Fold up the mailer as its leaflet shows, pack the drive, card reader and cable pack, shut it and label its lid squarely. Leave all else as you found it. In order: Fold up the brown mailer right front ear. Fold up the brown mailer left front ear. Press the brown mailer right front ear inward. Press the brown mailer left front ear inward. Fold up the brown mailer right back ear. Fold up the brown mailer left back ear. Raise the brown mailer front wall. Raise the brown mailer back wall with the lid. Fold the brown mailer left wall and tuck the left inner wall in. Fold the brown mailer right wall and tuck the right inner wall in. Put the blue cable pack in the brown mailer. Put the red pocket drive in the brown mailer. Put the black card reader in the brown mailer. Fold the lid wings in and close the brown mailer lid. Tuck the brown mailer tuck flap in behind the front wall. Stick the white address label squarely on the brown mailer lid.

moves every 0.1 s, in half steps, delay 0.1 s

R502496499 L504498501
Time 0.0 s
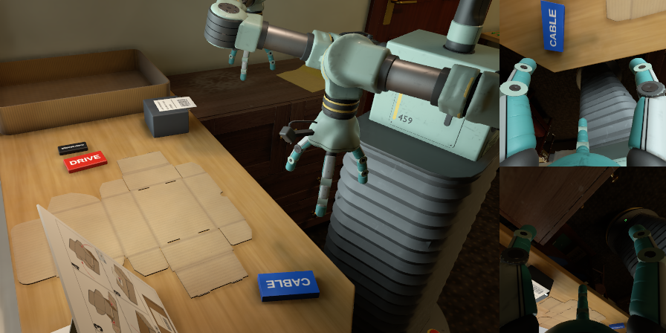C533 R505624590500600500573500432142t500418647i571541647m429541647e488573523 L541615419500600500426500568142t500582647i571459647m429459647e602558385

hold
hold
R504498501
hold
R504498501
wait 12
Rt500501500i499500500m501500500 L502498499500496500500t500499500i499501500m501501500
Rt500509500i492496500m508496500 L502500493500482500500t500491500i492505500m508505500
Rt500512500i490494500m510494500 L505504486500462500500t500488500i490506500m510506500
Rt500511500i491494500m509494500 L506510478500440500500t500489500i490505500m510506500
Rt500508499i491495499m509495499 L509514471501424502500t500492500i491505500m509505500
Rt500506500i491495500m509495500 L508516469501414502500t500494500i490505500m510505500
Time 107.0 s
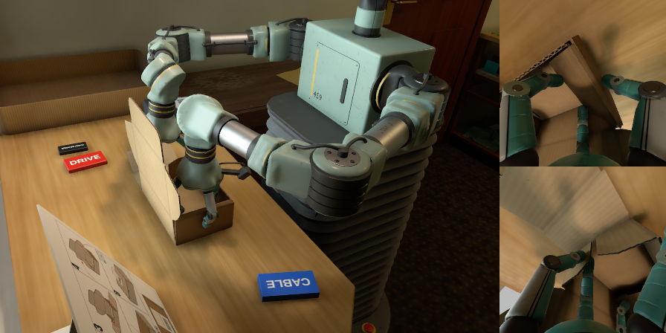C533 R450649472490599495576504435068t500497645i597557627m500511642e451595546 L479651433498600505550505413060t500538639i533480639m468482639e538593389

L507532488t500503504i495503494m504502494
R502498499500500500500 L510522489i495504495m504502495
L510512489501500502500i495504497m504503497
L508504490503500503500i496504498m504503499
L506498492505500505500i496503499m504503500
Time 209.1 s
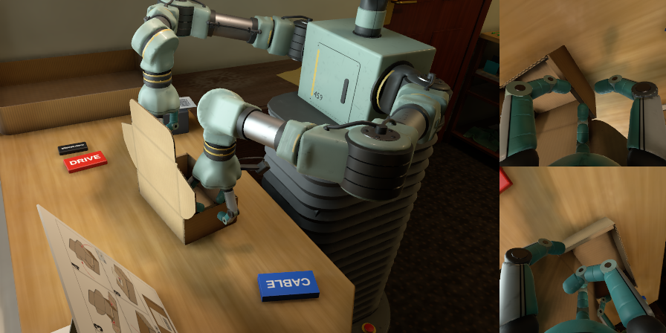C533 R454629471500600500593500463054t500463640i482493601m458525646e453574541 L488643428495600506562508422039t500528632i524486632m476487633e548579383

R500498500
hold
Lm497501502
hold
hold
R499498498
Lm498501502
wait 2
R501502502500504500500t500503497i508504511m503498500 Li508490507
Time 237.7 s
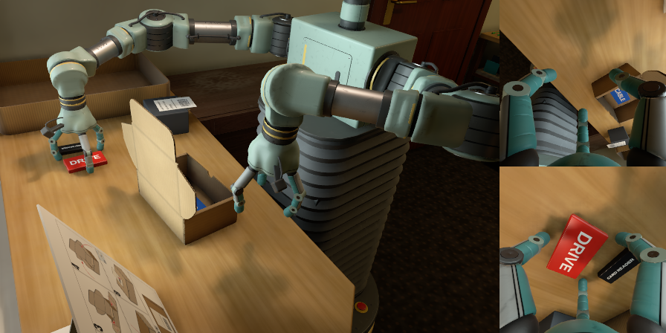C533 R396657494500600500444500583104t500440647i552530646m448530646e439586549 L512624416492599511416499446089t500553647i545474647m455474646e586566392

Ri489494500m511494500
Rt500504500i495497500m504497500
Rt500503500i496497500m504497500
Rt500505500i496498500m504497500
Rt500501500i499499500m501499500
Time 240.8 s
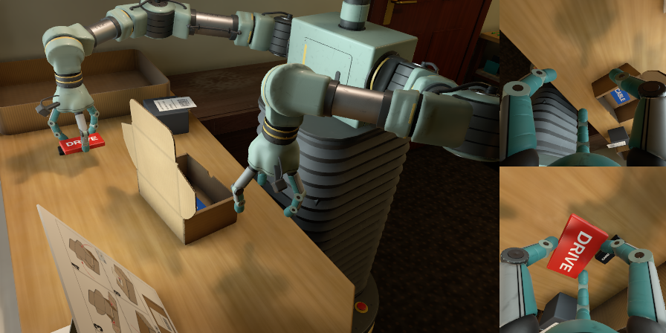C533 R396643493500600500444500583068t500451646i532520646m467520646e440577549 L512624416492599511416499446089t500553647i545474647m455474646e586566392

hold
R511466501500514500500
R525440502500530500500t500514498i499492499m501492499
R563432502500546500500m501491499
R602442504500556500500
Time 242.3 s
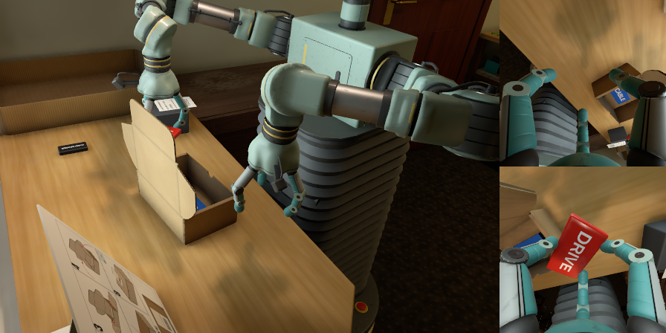C533 R454628484499600500540500592068t500451646i532520646m467520646e441569553 L512624416492599511416499446089t500553647i545474647m455474646e586566392

R594504371499564498500
R592504372499564498500e540528355
R585504384500558500500
R573504402498550501500
R551502435498534501500
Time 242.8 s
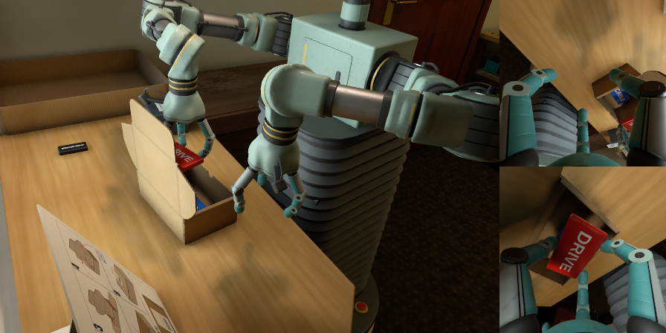C533 R471629459500600501573499568068t500451646i532520646m467520646e449573526 L512624415492599511416499446089t500553647i545474647m455474646e586566392

R528500464
hold
hold
hold
hold
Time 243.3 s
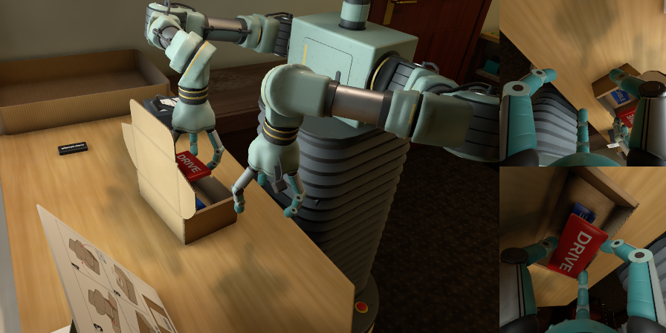C533 R475630454500600500579500562068t500451646i532520646m467520646e451574521 L512624416492599511416499446089t500553647i545474647m455474646e586566392

R498528501
R498558499
R493586498
R493592496
R495584497
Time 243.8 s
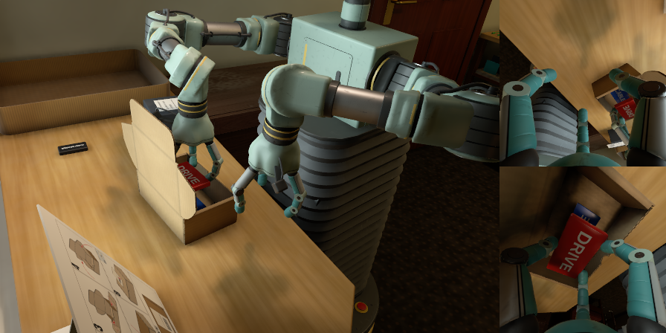C533 R474641453500600500579500562068t500451646i532520646m467520646e450581520 L512624415491599511416499446089t500553647i545474647m455474646e586566392

R498572501
R501556502
R501542504
R501524504
hold
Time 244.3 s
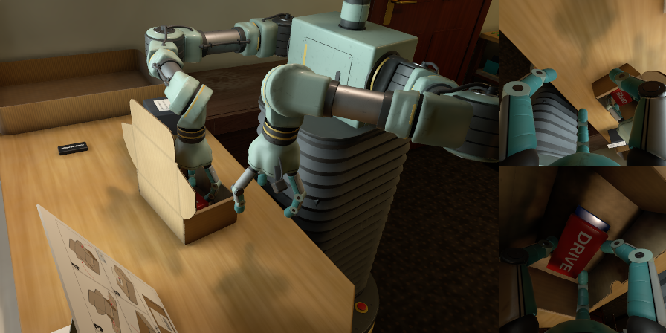C533 R473653453500600500579500562068t500451646i532520646m467520646e450589519 L512624415492599511416499446089t500553647i545474647m455474646e586566392

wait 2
R499502502t500507500i500496500m500496500
Rt500501500i500500501m500500501
Rt500498500i501501500m499501500
Rt500497500i503501500m497501500
Rt500496500i504501500m496501500
Rt500492500i512506500m488506500
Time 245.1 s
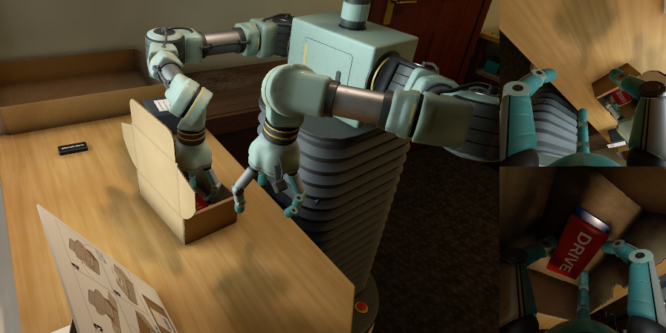C533 R473653453500600500579500562072t500448647i533521646m466522646e450589520 L512624415492599511416499446089t500553647i545474647m455474646e586566392

Rt500494500i513506500m488506500
Rt500499500
Rt500503500m495502500
Ri502501500
hold
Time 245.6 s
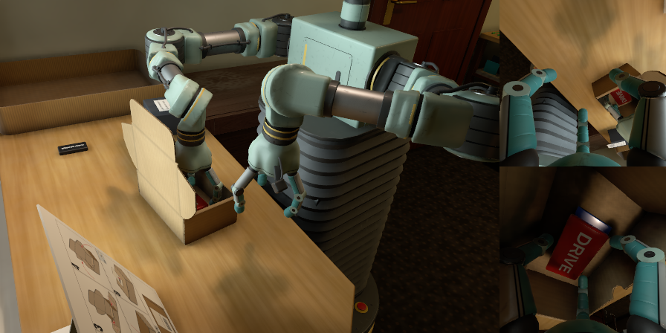C533 R473653453500600500579500562093t500444647i546527646m454527646e450589520 L512624416492599511416499446089t500553647i545474647m455474646e586566392

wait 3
R501490504
R501480504
R503454503
R505420505
R508390506
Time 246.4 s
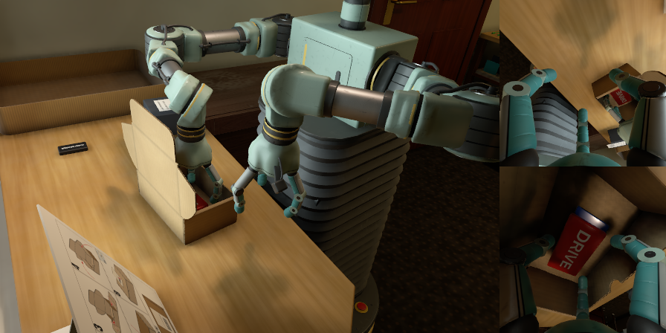C533 R473648453500600500579500562093t500445647i547527646m453527646e450585520 L512624415492599511416499446089t500553647i545474647m455474646e586566392

R508374508
R508388508
R506426507
hold
R501486504
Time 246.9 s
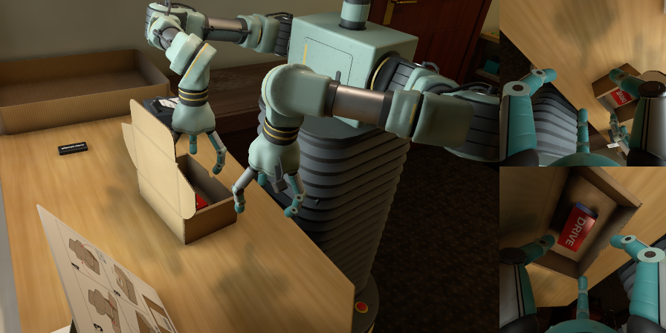C533 R475630454500600500579500562093t500445647i547527646m453527646e451573521 L512624416491599511416499446089t500553647i545474647m455474646e586566392

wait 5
R499498504
hold
hold
R480496532500488500500t500505500i495497500m505497500
R461494562500476500500
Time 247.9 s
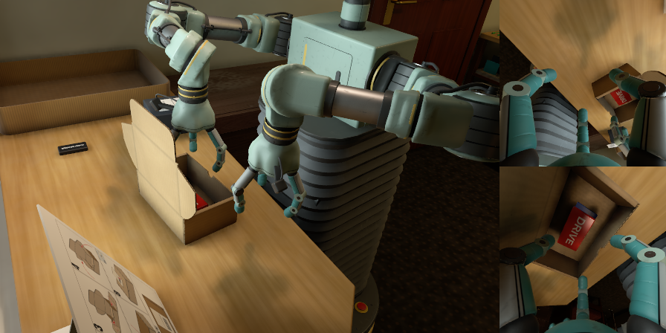C533 R474629454500600500579500562093t500445647i547527646m453527646e451572521 L512624415492599511416499446089t500553647i545474647m455474646e586566392

R435490598500460500500
R421488623500450500500t500501500
R410488638500444500500t500505500i494496500m506496500
R406488643500440500500t500503500i499499500m501499500
R400492636500440500500t500505500i494496500m506496500
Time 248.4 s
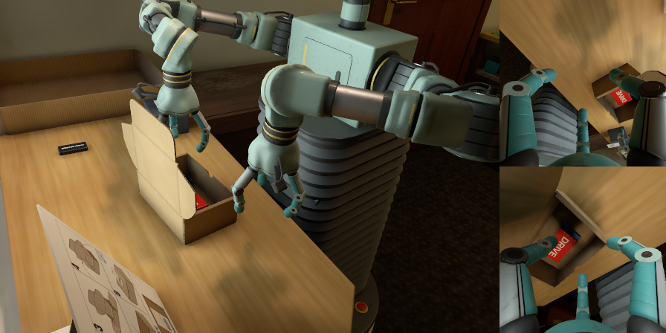C533 R460628474499600500557501582078t500452647i540523646m460523646e442570546 L512624416492599511416499446089t500553647i545474647m455474646e586566392

R389496627502438499500t500499500i502501500m498501500
R374508602502438499500t500499500
R358518579502436499500
R347526562500438500500
R341530549500438500500
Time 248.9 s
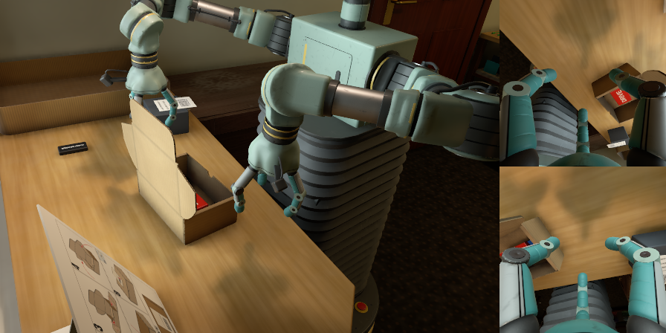C533 R436629495500600500519500598078t500453647i541524646m459523646e440569567 L512624416491599511416499446089t500553647i545474647m455474646e586566392

R340530543501438502500
R339532541501438502500
R339532541499438502500
R341532540499440502500
R355530537499446502500
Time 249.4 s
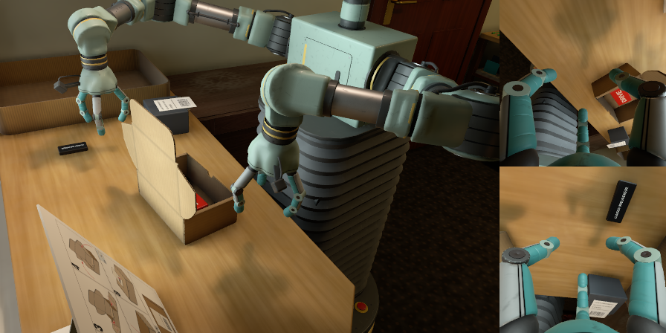C533 R404636504501600500477500597079t500452647i541524646m459524646e440573563 L512624416492599511416499446089t500553647i545474647m455474646e586566392

R378524531501454504500
R420514519501468504500
hold
R488500503
hold
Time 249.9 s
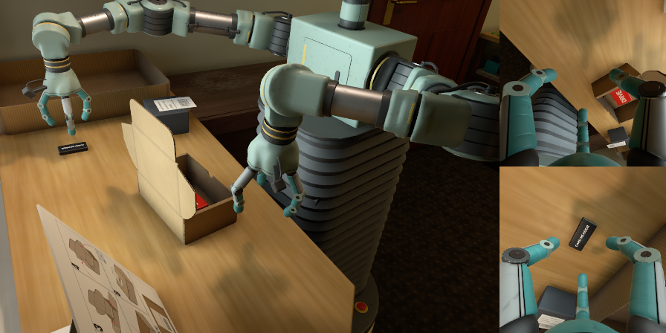C533 R384640508500600500454500589079t500452647i541524646m459524646e440577553 L512624416492599511416499446089t500553647i545474647m455474646e586566392

hold
hold
hold
hold
R506496500
R508496498
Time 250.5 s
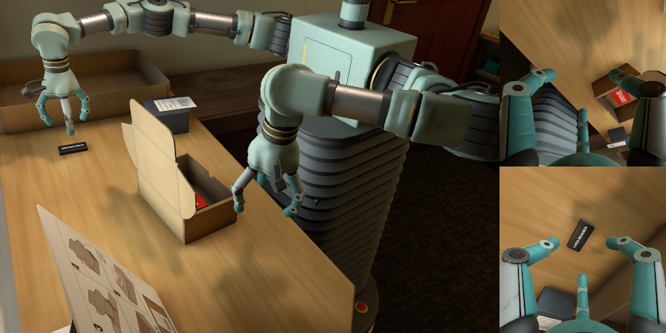C533 R384640508500600500454500589079t500452647i541524646m459524646e440577553 L512624416492599511416499446089t500553647i545474647m455474646e586566392

hold
hold
hold
hold
R500534506
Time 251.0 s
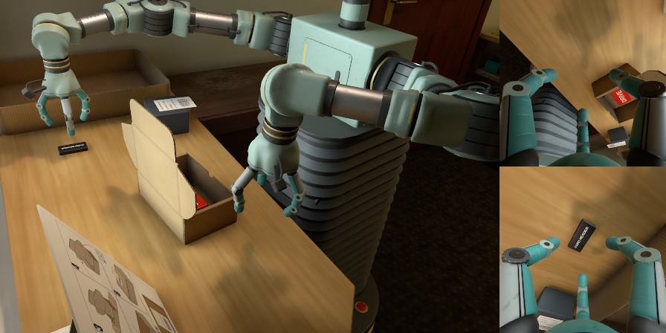C533 R384640508500600500454500589079t500452647i541524646m459524646e440577553 L512624416492599511416499446089t500553647i545474647m455474646e586566392

R495568512
R495586514
R498578509
R501560504
R503544503
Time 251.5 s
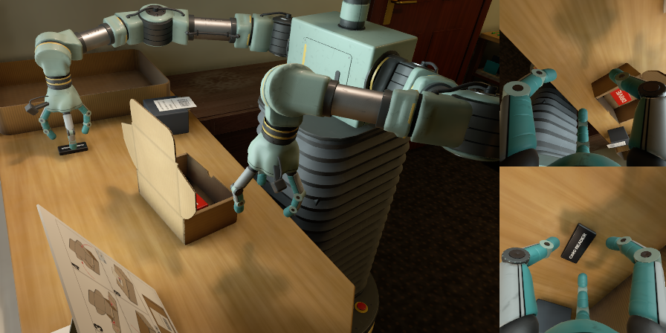C533 R383654509500600500454500589079t500452647i541524646m459524646e439585552 L512624416492599511416499446089t500553647i545474647m455474646e586566392

R504526501
R504512501
hold
hold
hold
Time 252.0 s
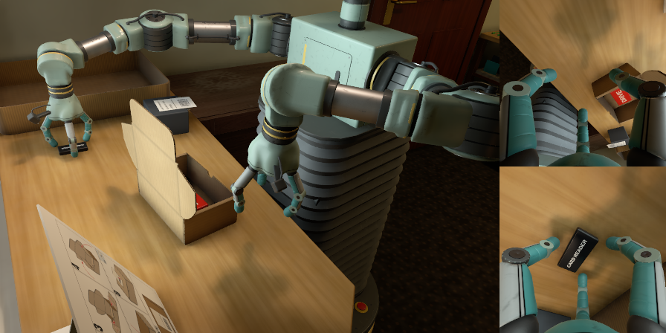C533 R383657509500600500454500589079t500452647i541524646m459524646e439587552 L512624416492599511416499446089t500553647i545474647m455474646e586566392

hold
Rt500508500i493496500m507496500
Rt500512500i490494500m510494500
Rt500512500i490494500m510494500
Rt500512500i490494500m510494500
R504498501t500502500i498499500m502499500
Rt500506498i493496498m507496498
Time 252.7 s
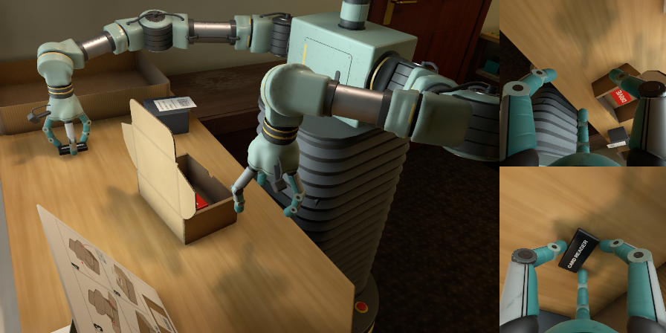C533 R383657509500600500454500589052t500467647i530517646m470517647e439587552 L512624416492599511416499446089t500553647i545474647m455474646e586566392

Rt500510497i488493496m512493496
Rt500514496i484490494m517490494
Rt500513496m512492495
R504496501t500516495i492491497m508491497
Rt500515495i494492497m506492497
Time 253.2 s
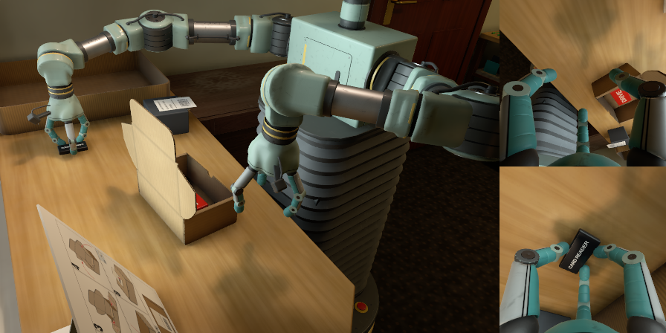C533 R383657509500600500454500589036t500468646i518515643m482515643e439587552 L512624416492599511416499446089t500553647i545474647m455474646e586566392

R506496498i496492498
Rm505491497
Ri494492497m506492497
hold
hold
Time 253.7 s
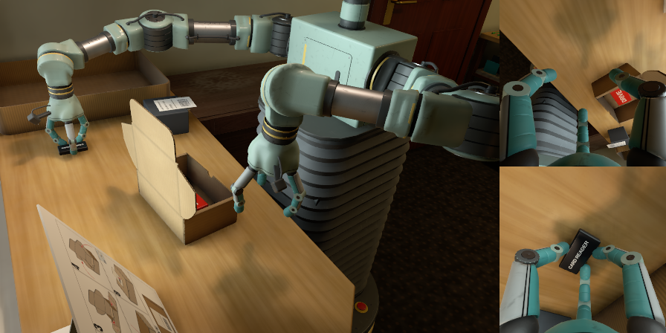C533 R383657508500600500454500589036t500468646i517515643m483515644e439587552 L512624416492599511416499446089t500553647i545474647m455474646e586566392

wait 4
R504492501
R505486503
R505470503
R503454503
R502436501
R504420501
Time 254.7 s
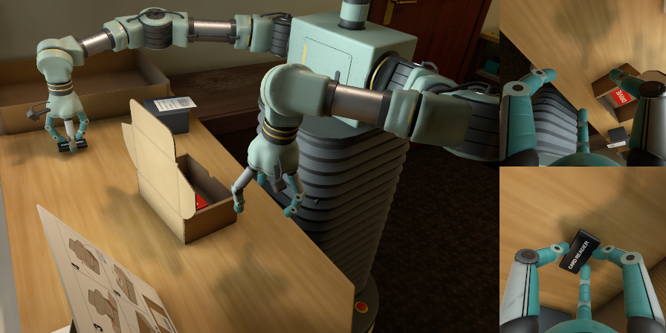C533 R383653509500600500454500589036t500468646i517515643m483515644e439584553 L512624416492599511416499446089t500553647i545474647m455474646e586566392

R504426501
R506446500
hold
hold
hold
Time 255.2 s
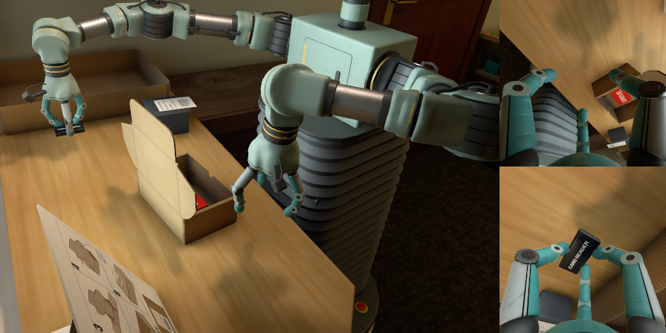C533 R384642508500600500454500589036t500468646i517515643m483515644e439579552 L512624416492599511416499446089t500553647i545474647m455474646e586566392

hold
hold
hold
R503496503
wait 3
R513468501500512500500
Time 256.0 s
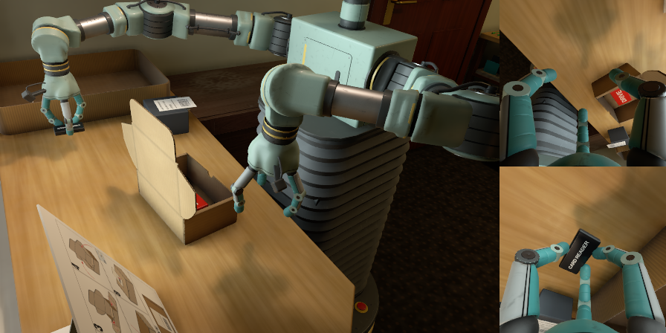C533 R383642509500600500454500589036t500468646i517515643m483515644e440578552 L512624416492599511416499446089t500553647i545474647m455474646e586566392

R526442497500524500500
R556436491500536500500
R585448484500540500500
R612464478500544500500
R633474471500548500500
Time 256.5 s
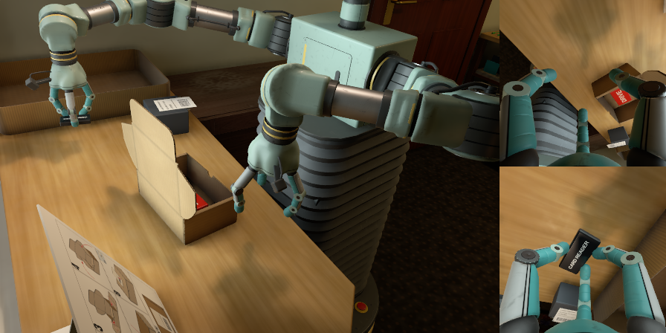C533 R394633506500600500474500596036t500468646i517515643m483515644e440571561 L512624416492599511416499446089t500553647i545474647m455474646e586566392

R648478467500550500500e502492545
R656480465499552498500
R659482466499552498500
R661482465499554498500
R658482462500554500500
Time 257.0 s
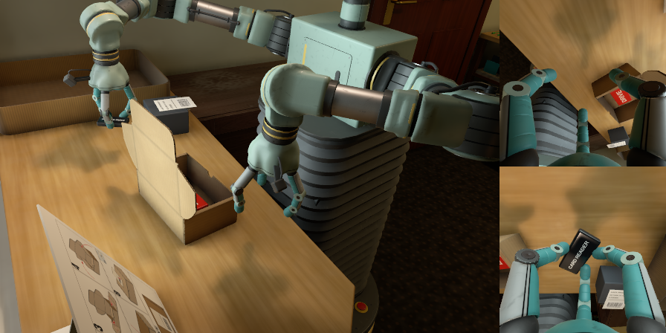C533 R424630499500600500508500600036t500468646i517515643m483515644e440570568 L512624416492599511416499446089t500553647i545474647m455474646e586566392

R655484454500556500500
R648488440499556498500
R634494419499556498500t500514496i494491497m505491497
R618498398499554498500
R605502381499554498500
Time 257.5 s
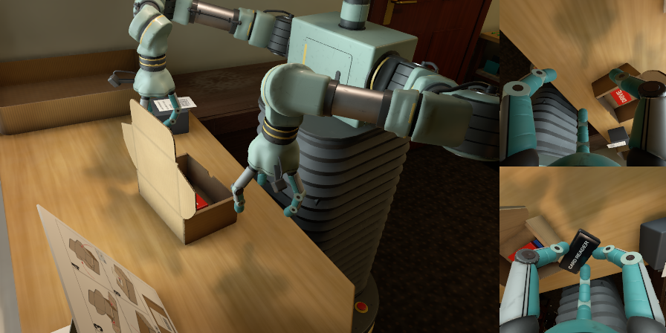C533 R452628486499600500544500590036t500468646i517515644m482515644e441570555 L512624416492599511416499446089t500553647i545474647m455474646e586566392

R596504371499554498500
R593506368500554500500
R588504373498552501500
R580504388498546501500
R562502415498536501500
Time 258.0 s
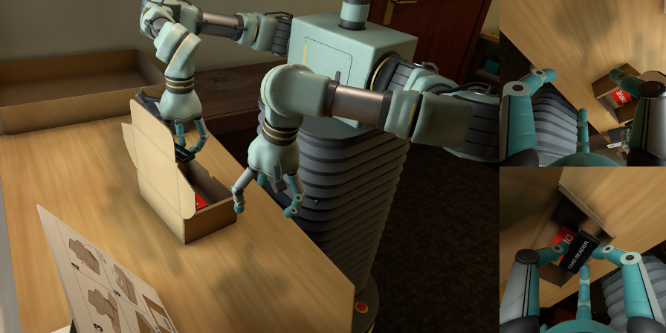C533 R470629460500600501573500569036t500468647i517515644m482515644e448572527 L512624415492599511416499446089t500553647i545474647m455474646e586566392

R538500448
hold
hold
hold
hold
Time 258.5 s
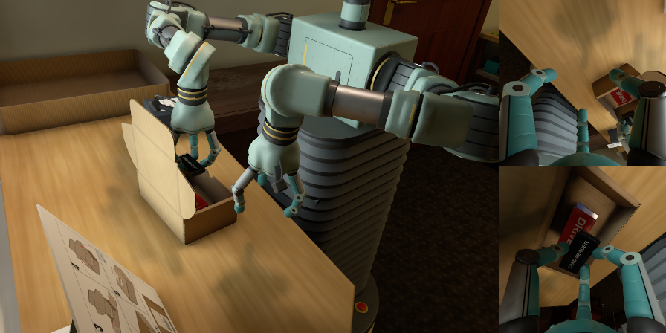C533 R474630454500600500579500562036t500468647i517515644m482515644e452573520 L512624416492599511416499446089t500553647i545474647m455474646e586566392

Rt500515495i495492497m506492497
hold
hold
R497498505
hold
hold
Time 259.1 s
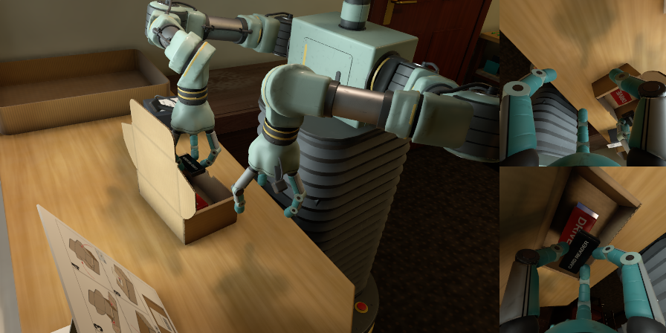C533 R474630454500600500579500562036t500468647i517515644m482515644e452573520 L512624415491599511416499446089t500553647i545474647m455474646e586566392

hold
hold
R499522502
R496548501
R494568500
R491574498
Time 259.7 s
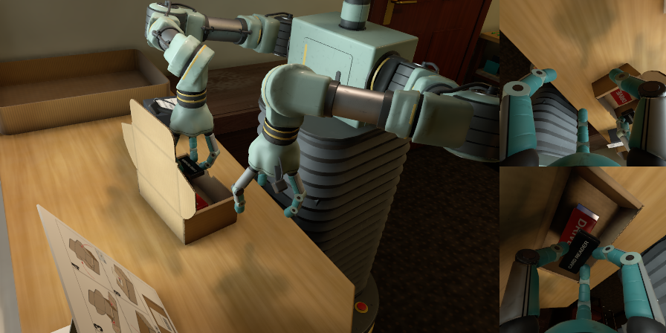C533 R473634453500600500579500562036t500468647i517515644m482515644e451577520 L512624415491599511416499446089t500553647i545474647m455474646e586566392

R494570500
R496564501
R501552502
R501542502
R501526502
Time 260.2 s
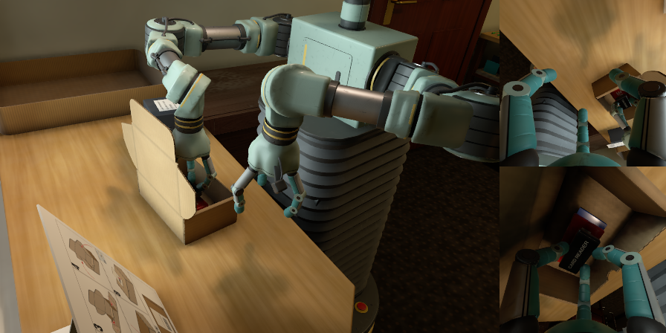C533 R472647453500600500579500562036t500468647i517515644m482515644e450585520 L512624415492599511416499446089t500553647i545474647m455474646e586566392

hold
hold
hold
Rt500507498i497496499m503496499
Rt500500501i499500500m501500500
